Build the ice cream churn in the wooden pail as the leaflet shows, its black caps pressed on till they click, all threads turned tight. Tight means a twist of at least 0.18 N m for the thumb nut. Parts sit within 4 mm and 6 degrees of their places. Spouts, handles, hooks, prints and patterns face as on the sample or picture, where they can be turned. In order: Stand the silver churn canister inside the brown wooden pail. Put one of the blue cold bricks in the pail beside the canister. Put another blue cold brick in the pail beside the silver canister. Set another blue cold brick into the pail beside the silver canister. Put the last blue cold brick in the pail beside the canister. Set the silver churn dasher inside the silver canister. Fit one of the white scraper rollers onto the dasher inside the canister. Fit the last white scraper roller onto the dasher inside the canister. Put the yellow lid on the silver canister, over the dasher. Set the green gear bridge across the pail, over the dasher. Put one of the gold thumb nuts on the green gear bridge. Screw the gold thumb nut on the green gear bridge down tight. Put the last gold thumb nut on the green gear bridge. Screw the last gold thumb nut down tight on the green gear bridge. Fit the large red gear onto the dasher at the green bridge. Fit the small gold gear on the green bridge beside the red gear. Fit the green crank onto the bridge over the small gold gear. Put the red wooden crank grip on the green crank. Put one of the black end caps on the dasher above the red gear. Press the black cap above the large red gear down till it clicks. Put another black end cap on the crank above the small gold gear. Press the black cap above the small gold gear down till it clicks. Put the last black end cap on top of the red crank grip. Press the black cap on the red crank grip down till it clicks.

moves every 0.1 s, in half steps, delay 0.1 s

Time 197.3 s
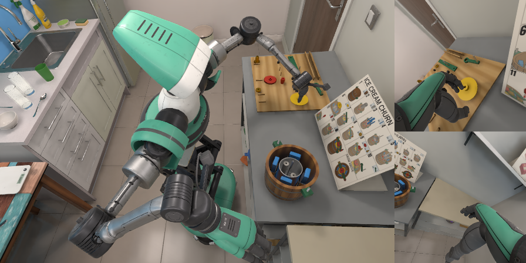C553 R506641277500600500595500468096t515488623i521606624m504606625r487607622l472604602e416646281 L607727462501600499459500409042t515482624i524425625m506425625r490460566l479461560e541649496

L522536549501488499500
L512530528501494499500
L506518511
L501508504500498500500
hold
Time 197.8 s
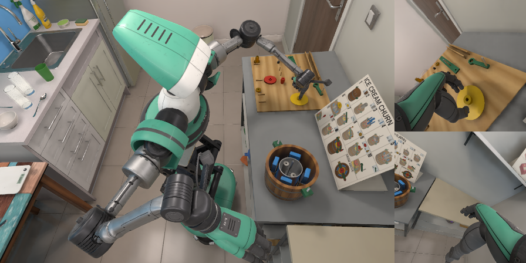C553 R506641277500600500595500468096t515488623i521606624m504606625r487607622l472604602e416646281 L612735474501600500467500405042t515482624i524425625m506425625r490460566l479461560e540654497

hold
hold
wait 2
L499506499
L499512499
L500520500
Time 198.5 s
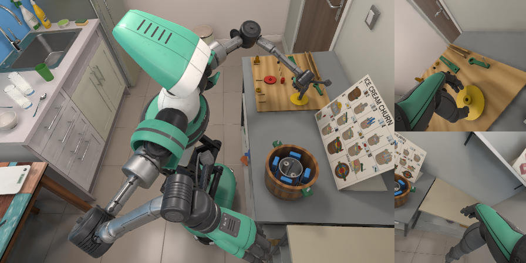C553 R505641277500600500595500468096t515488623i521606624m504606625r487607622l472604602e416646281 L612735474501600500468500405042t515482624i524425625m506425625r490460566l479461560e541654497

L500522500
L500522500
L500518500
L500512500
L500506500
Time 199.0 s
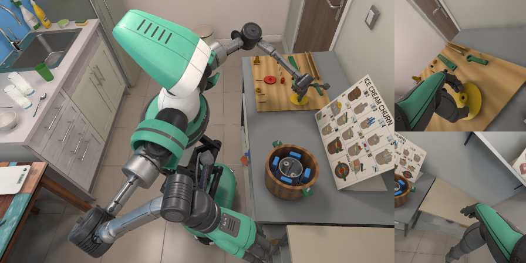C553 R505641277500600500595500468096t515488623i521606624m504606625r487607622l472604602e416646281 L612741474501600500468500405042t515482624i524425625m506425625r490460566l479461560e542656495

hold
hold
Lt500498500i500502500m500502500
Lt500495500i500505500m500504500
hold
Lt500496500i500505500m500504500
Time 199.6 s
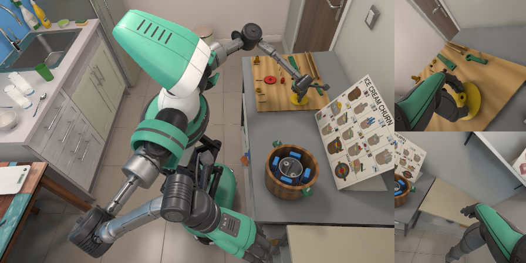C553 R505641277500600500595500468096t515488623i521606624m504606625r487607622l472604602e416646281 L612741474501600500468500405036t515479624i524428625m506428625r490460566l479461560e542656495

Lt500497500i500505500m500504500
Lt500497500i500505500m500504500
Lt500497500i500505500m500504500
Lt500496500i500505500m500504500
Li500505500m500504500
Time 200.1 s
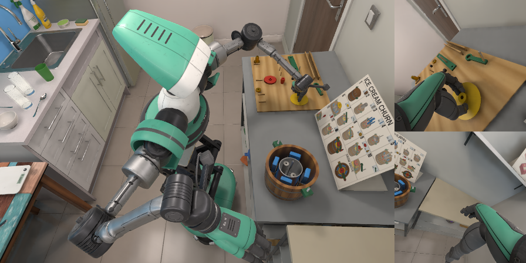C553 R505641277500600500595500468096t515488623i521606624m504606625r487607622l472604602e416646281 L612741474501600500468500405025t515474624i524435625m506434625r490460566l479461560e542656495

Lt500496500i500505500m500504500
Lt500501500i500500499m500504500
Li500499500m501504500
Lm501504500
Lt501493499i499503500m500501500r500500499
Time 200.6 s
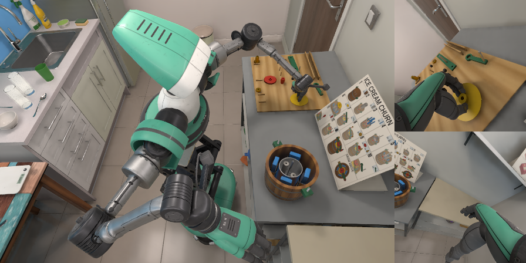C553 R505641277500600500595500468096t515488623i521606624m504606625r487607622l472604602e416646281 L612741474501600500468500405021t515474624i524437625m506439625r490460566l479461560e542656495

Lt501487497i499506498m499502498r500500497l500500498
Ll500500497
Li499506498m500504498r500500497
Lt501488497i499507498m500505498r500500497l501500497
Lt501486497i499508498m500506498r500500497
Lr500500497l501499498
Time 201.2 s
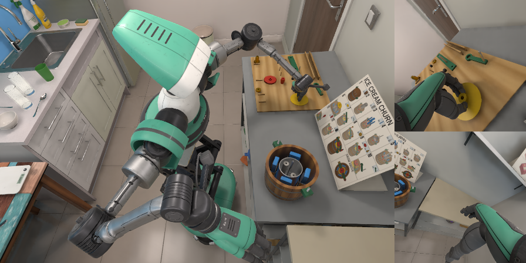C553 R505641277500600500595500468096t515488623i521606624m504606625r487607622l472604602e416646281 L612741474501600500468500405018t515471624i524438625m506439625r490460563l479461556e542656495

Lt501486496r500500497l500500498
Li499509497m500506497l500500498
Lr500499497l500500498
hold
L500492500
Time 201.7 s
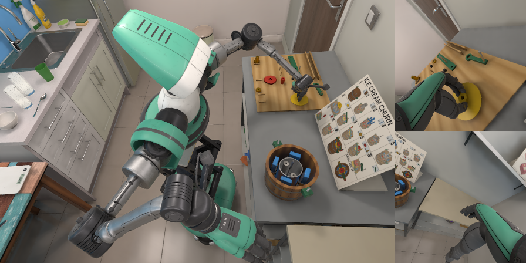C553 R505641277500600500595500468096t515488623i521606624m504606625r487607622l472604602e416646281 L612741474501600500468500405017t515471624i524439625m506439625r490460558l479460553e542656495

L499478499i498508498r499499499l500499499
L494458486500504500500
L487438468500512500500e492476511
Re500500500 L478428442500522500500t502486496m499506498r500499499l500499499e492470509
L469432420501530501500e497472500
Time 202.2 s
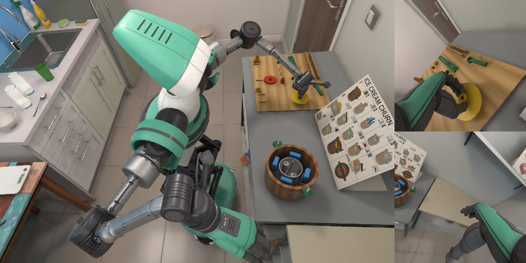C553 R506641277500600500595500468096t515488623i521606624m504606625r487607622l472604602e417646281 L611734471501600500465500406017t515471624i524439626m506439624r490459557l478459552e541653497

L464440403500534500500t502484496i498509497m500507498r500498499
L458456394500538500500t502482494i498511496m500508497
L458464392499540501500t502479493i498512496
L459466390500540503500t502483495i499510497m499507497e518480473
L459466390499540501500t502481494i498511496m499508496e519476466
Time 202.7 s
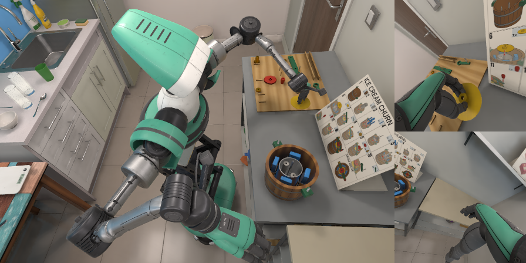C553 R505642277500600500595500468096t515488623i521606624m504606625r487607622l472604602e416645282 L602720447501600500439500421016t515471624i524439626m506440625r490457556l478459551e541648495

L459464390500540500500t501486496i499509497m500505497e521476462
L458462392500540500500m500505498e521478459
L458466392500540500500e521476453
L458466392499540501500i498508497
L459464390499540501500t502486496
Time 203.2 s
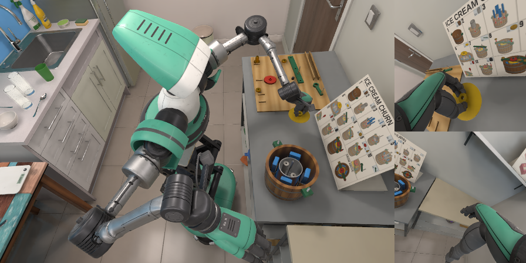C553 R505641277500600500595500468096t515488623i521606624m504606625r487607622l472604602e416646281 L592712419501600500415501447017t515471624i525439626m506439625r490457556l478459551e547643485

L459464390499540501500
L458466392499540501500e515476439
L459466393499540501500e512474433
L459464393499540499500t502485496i499509497m500506497e509476433
L459464390499540499500t502486496e508482432
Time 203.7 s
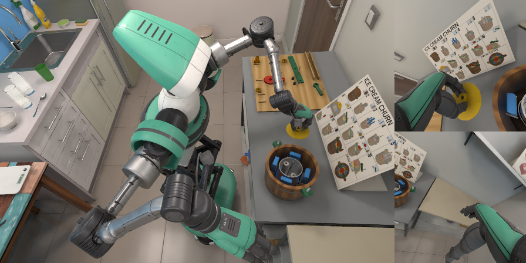C553 R506641277500600500595500468096t515488623i521606624m504606625r487607622l472604602e417646281 L582703392500600499402500479017t515471624i524438625m506439625r490457556l478459551e551637470

L459466390499540501500t502485496e505484432
L459468393499538501500t502483495i498510497m500507497
L461474400499536501500t502485496i498509497m500506498
L465486416500530500500t502483495i498510497
L475500437499524499500t502481494i498511496m499508497
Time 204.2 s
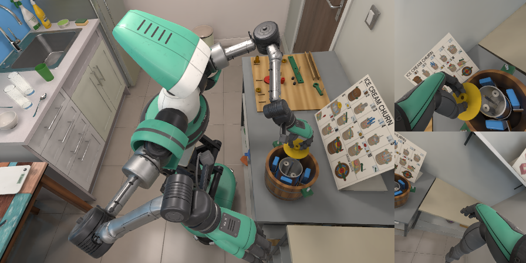C553 R505642277500600500595500468096t515488623i521606624m504606625r487607622l472604602e417646281 L572695365499600499401500512017t515471624i524439625m506439625r490457556l478459551e552634452

L487508462499514499500t502480493i498512496
L496510484497506500500t502482495i498511497m500507497
L500506497499502501500t501486496i498509497m500505498
hold
hold
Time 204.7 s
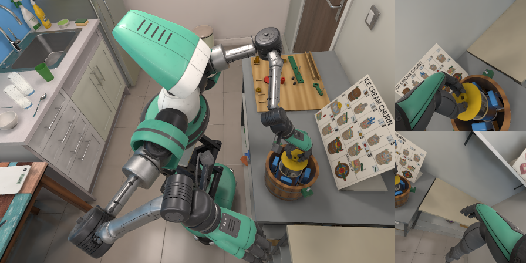C553 R506642277500600500595500468096t515488623i521606624m504606625r487607622l472604602e417646281 L569696355500600499403500524017t515471624i524439626m506440625r490457556l478459551e553635446

L500500500
hold
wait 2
L499500501
L499502501499500499500
L499506501e499494504
